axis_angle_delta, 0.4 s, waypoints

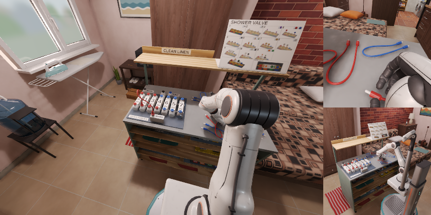R 702 -143 863, 44 -8 -90, -19 -98 0, 11, tips 24 43 155, 25 90 157, 9 62 105, -14 57 93, -31 55 84. Base. Head 14 43. Camera 22 176 1541, 71 17 -69, 23 -97 0

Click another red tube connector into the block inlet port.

position: 0.0 0.0 0.3; rotation: -0.99 -0.12 0.00 0.5; gripper: 1.2; thumb: 0.0 0.0 0.0; index: 0.0 -0.1 0.0; middle: 0.0 0.0 0.1; ring: 0.0 0.0 0.1; little: 0.0 0.0 0.0
base: 0.0 0.0 0.0
